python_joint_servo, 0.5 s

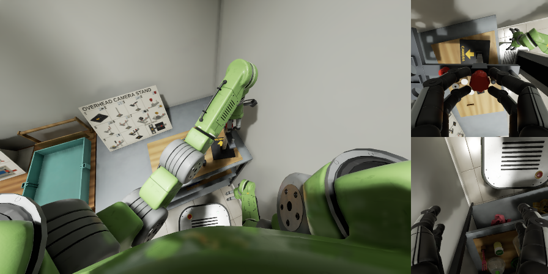R joints 21 -22 1 78 162 67 51, 216 -250 647, 0 0 -100, 0 100 0, 126, tips 18 -74 147, 18 74 147, -18 74 147, -18 -74 147. L joints -44 23 68 26 111 158 156, 458 -167 1157, 0 0 -100, -100 -2 0, 30, tips 18 23 146, 18 -23 146, -18 -23 146, -18 23 147. Torso joints 835. Base. Head -7 59. Camera 100 -11 1666, 51 -7 -85, -13 -99 0
right.servo_j([0.362, -0.385, 0.011, 1.369, 2.823, 1.168, 0.890])
right.gripper.move(0.126)
right.move_thumb(0.018, -0.074, 0.147)
right.move_index(0.018, 0.074, 0.147)
right.move_middle(-0.018, 0.074, 0.147)
right.move_ring(-0.018, -0.074, 0.147)
left.servo_j([-0.766, 0.398, 1.183, 0.456, 1.943, 2.758, 2.728])
left.gripper.move(0.030)
left.move_thumb(0.018, 0.023, 0.146)
left.move_index(0.018, -0.023, 0.146)
left.move_middle(-0.018, -0.023, 0.146)
left.move_ring(-0.018, 0.023, 0.147)
torso.move(0.835)
base.move(0.000, 0.000, 0.000)
head.move(-0.127, 1.024)

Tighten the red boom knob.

left.servo_j([-0.765, 0.395, 1.186, 0.455, 1.954, 2.750, 2.698])
left.gripper.move(0.001)
left.move_thumb(0.018, 0.011, 0.144)
left.move_index(0.018, -0.008, 0.142)
left.move_middle(-0.018, -0.008, 0.143)
left.move_ring(-0.018, 0.008, 0.143)
